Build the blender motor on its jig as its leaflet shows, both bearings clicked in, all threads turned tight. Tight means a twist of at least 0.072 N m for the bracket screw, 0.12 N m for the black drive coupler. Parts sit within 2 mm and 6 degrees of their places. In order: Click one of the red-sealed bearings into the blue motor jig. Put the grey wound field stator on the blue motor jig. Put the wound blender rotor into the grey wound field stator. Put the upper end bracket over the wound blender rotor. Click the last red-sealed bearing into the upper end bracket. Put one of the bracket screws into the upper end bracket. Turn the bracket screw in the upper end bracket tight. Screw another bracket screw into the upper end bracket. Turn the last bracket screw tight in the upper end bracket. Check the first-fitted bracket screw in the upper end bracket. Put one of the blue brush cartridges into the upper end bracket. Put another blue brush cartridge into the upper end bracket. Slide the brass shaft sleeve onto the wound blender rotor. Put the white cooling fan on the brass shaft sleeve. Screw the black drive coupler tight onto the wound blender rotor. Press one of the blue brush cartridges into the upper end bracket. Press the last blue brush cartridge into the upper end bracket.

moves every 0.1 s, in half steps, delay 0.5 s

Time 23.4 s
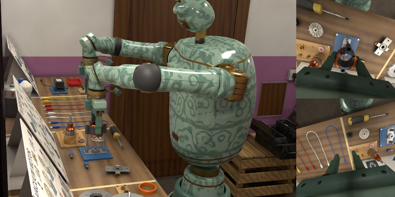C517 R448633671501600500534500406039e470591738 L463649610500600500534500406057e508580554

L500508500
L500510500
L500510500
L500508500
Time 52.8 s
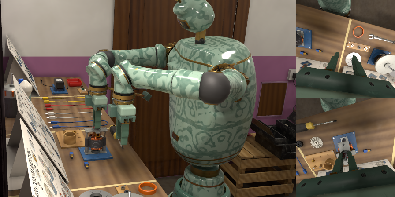C517 R464646610500600500534500406015e462596682 L490633553500600499534499406040e552573514

R500534500
R498500499500500500500
R500500500501500498500
R500502500
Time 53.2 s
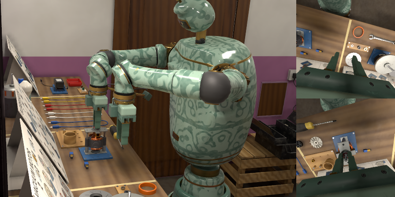C517 R464646610499600499534500406015e462596682 L490633553500600499534499406040e552573515

hold
hold
hold
R501500503
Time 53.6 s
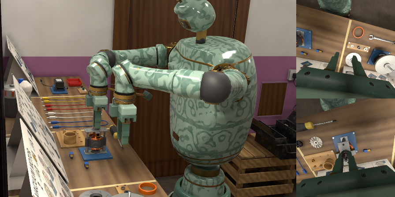C517 R464646609499600500534500406015e462596682 L490634553500600499534499406040e552573514

R501498503503500499505
hold
R500494500
R502470501
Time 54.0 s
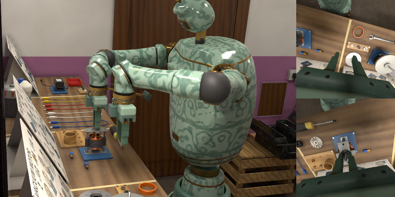C517 R464646610500600500534500406015e462596682 L490633553500600499534499406040e552573514

R499446504500498500500
R480446524500488500500
R456466548500474500500
R438506566500464500500e492530561
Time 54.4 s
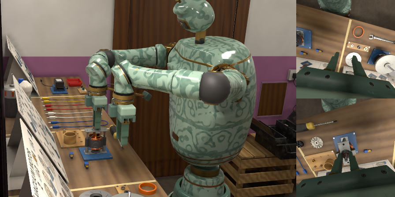C517 R464646610501600501534501406020e462595682 L490633553500600499534499406040e552573514

R430540576500460500500e495558569
R430558578500460500500
R430562578500458500503
R430562578501458503500
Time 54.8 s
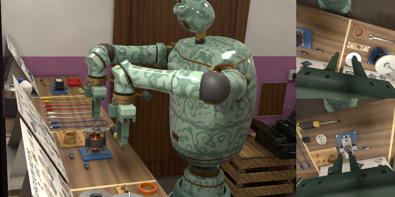C517 R460637614500600501543500410020e461589686 L490633553500600500534499406040e552573514

R430562578501458503500
R433560575502460501500
R436556572500462500500
R448544557499470502500
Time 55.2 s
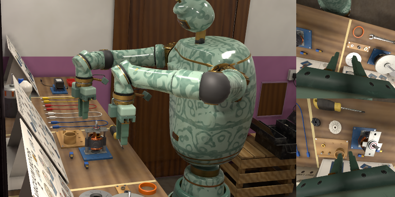C517 R445647630501600500567499426021e461602700 L490633553500600500534499406040e552573514

R463532540499480502500e511528515
R482516519501490503500
hold
hold
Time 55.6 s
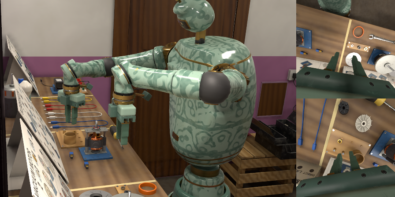C517 R431659646501600501586499449023e464612710 L490633553500600499534499406040e552573514

hold
hold
hold
hold
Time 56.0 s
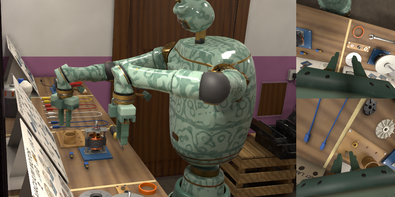C517 R426664652500600501590500457023e465615712 L490633553500600499534499406040e552573514

hold
hold
R503514499498498499500
R503526497
R503522499
R502508501500500500477
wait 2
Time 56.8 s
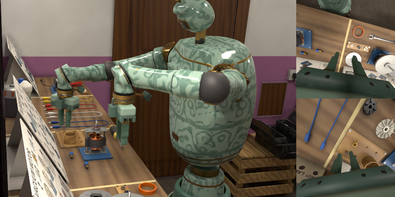C517 R426664651500600501590501457023e465616712 L490633553500600499534499406040e552573514

hold
R500494500
R503472497
R512446492500502500500
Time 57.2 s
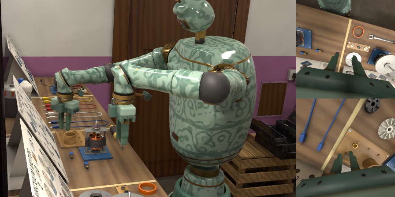C517 R426668651500600500591500458008e466618711 L490633553500600499534499406040e552573514

R537438471500508500500
R564442450500514500500
R581448434500516500500
R587450430499518497500
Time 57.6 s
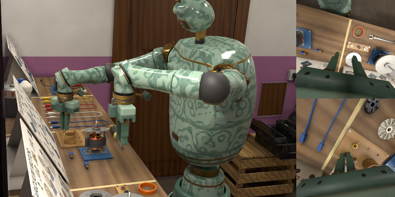C517 R427666651500600500591500458007e465616712 L490633553500600499534499406040e552573514

R587452428499518497500
R587454428501518498500e489462444
R590454427501520498500e492460437
R590456427500520500500e497456435
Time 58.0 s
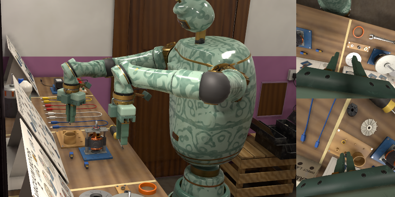C517 R438654642499600500587501451007e463609709 L490633553500600499534499406040e552573514

R587466430498518499500e502460432
R580480436498516499500e506472434
R558506456499512497500
R531524475
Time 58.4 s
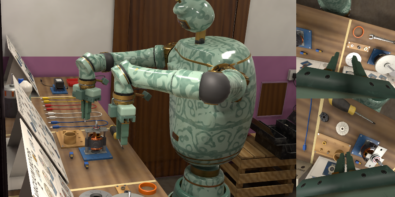C517 R458643625500600500578500437007e460600698 L490633553500600499534499406040e552573514

R510520491498502499500
hold
R502500501
hold
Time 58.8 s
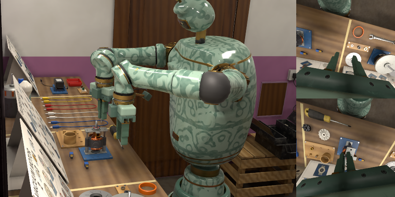C517 R471640614500600500572500430007e461594685 L490633553500600499534499406040e552573515

hold
hold
R501500503
hold
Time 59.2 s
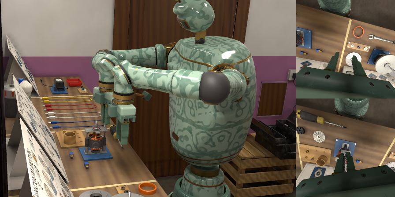C517 R472643613500600499571500430007e461596684 L490633553500600499534499406040e552573515

R499500502
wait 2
R502498501
R502500501
R502506501502500501500
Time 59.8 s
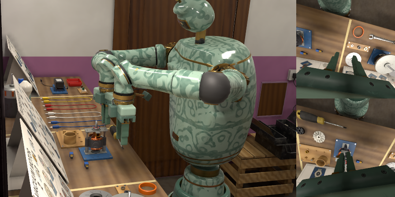C517 R472643613500600499571499430007e461597684 L490633553500600499534499406040e552573514

R503510499
R501510498
R500508500
R499508502
R501508503
R502510501
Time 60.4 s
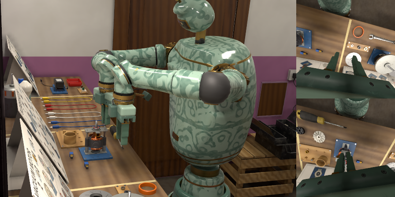C517 R472644613500600500571500430007e462597684 L490633553500600499534499406040e552573514

R502498501
hold
R500490500
hold
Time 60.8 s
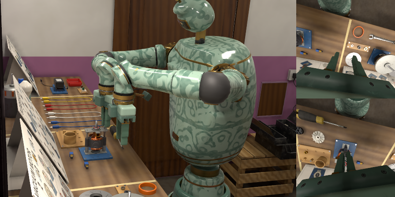C517 R472646613500600500571500430007e462598684 L490633553500600499534499406040e552573514

hold
hold
R501500503
R507502505
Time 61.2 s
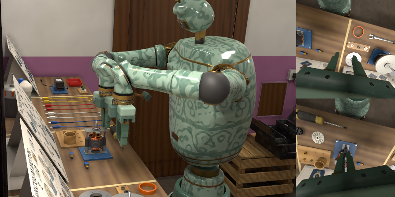C517 R472647613500600501571500430007e462599684 L490634553500600499534499406040e552573514

R504504501
R498504495
R496504494
R500502504
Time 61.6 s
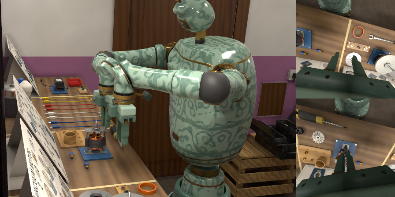C517 R472646613500600500571500430007e462598684 L490633553500600499534499406040e552573514

hold
R503502497
R501502496
R499502504
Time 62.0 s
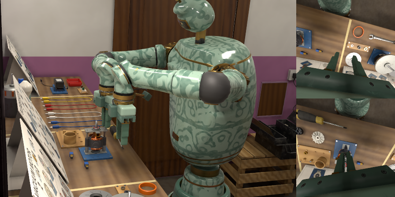C517 R472646613500600500571500430007e462598684 L490633553500600499534499406040e552573514

R500502504
R504504500
hold
R497502501
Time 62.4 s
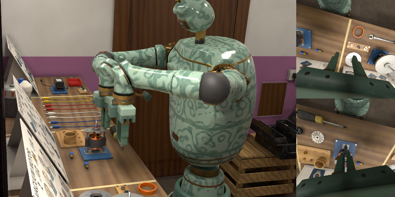C517 R472647613500600500571501430007e462598684 L490633553500600499534499406040e552573515

R499502504
R505504504
R506504502
R499502497
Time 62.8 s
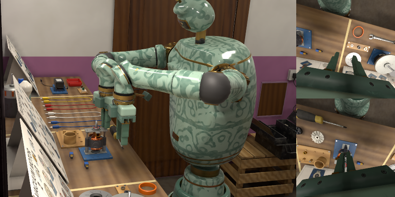C517 R472647613499600500571500430007e462598684 L490633553500600499534499406040e552573514

R498504499
R504504506
R505502504
R501502498
